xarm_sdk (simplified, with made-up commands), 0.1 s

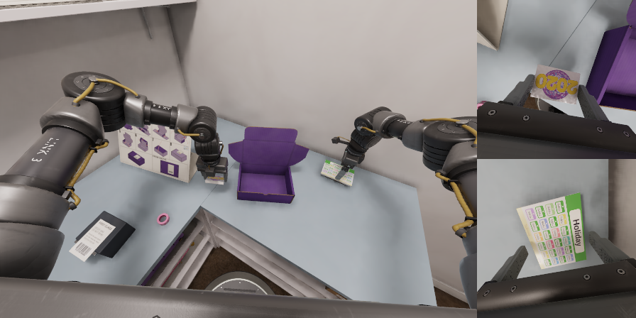R 636 -465 59, 4 -3 -100, 87 -49 5, 110. L 519 122 104, 7 -1 -100, -8 -100 0, 77. Base. Head 3 48. Camera 131 5 661, 67 3 -74, 5 -100 0
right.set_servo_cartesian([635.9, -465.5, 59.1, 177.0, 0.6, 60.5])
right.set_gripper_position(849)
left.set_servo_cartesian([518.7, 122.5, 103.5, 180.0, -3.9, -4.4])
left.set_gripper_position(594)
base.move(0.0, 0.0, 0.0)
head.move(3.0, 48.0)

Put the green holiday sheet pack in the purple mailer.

right.set_servo_cartesian([632.0, -463.7, 46.9, 173.5, 0.1, 60.4])
left.set_servo_cartesian([517.4, 121.6, 104.5, 180.0, -4.0, -4.5])
left.set_gripper_position(518)
